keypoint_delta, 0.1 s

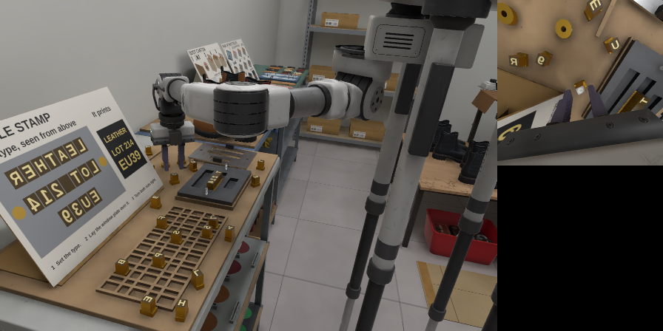R -186 434 923, 0 100 0, 92 0 39, 30. Base. Camera 502, 3 42 91, 100 -6 0

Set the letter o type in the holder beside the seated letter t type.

R499505500499500495503500506 B500500500
